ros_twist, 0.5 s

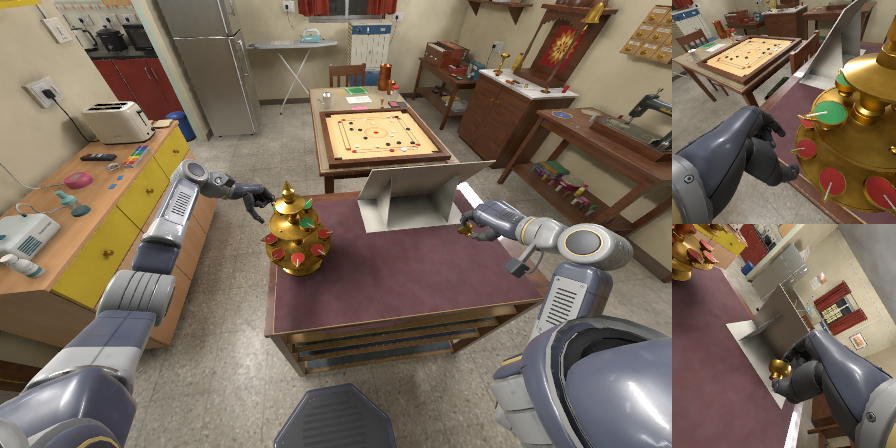R 441 -413 1063, 41 -9 -91, 85 40 34, 11, tips 16 29 124, 15 66 125, 7 45 63, -10 43 56, -22 41 51. L 651 135 991, -26 -35 -90, -80 60 0, 32, tips 15 -14 124, 14 -79 125, 7 -43 74, -10 -40 66, -21 -39 59. Base. Head -8 48. Camera 112 -12 1510, 66 -9 -74, -14 -99 0

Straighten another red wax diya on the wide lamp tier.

right_twist: {linear: {x: -0.001, y: 0.000, z: 0.000}, angular: {x: 0.00, y: 0.00, z: 0.00}}
right_gripper: {position: 0.000}
right_thumb: {thumb_x: -0.002, thumb_y: -0.001, thumb_z: 0.001}
right_index: {index_x: 0.000, index_y: 0.000, index_z: 0.000}
right_middle: {middle_x: 0.000, middle_y: 0.000, middle_z: 0.000}
right_ring: {ring_x: 0.000, ring_y: 0.000, ring_z: 0.000}
right_little: {little_x: 0.000, little_y: 0.000, little_z: 0.000}
left_twist: {linear: {x: -0.064, y: 0.060, z: 0.013}, angular: {x: -0.03, y: 0.01, z: 0.65}}
left_gripper: {position: 0.032}
left_thumb: {thumb_x: 0.000, thumb_y: 0.000, thumb_z: 0.000}
left_index: {index_x: 0.000, index_y: 0.000, index_z: 0.000}
left_middle: {middle_x: 0.000, middle_y: 0.000, middle_z: 0.000}
left_ring: {ring_x: 0.000, ring_y: 0.000, ring_z: 0.000}
left_little: {little_x: 0.000, little_y: 0.000, little_z: 0.000}
cmd_vel: {linear: {x: 0.000, y: 0.000}, angular: {z: 0.000}}
head: {pan: 0.00, tilt: 0.00}
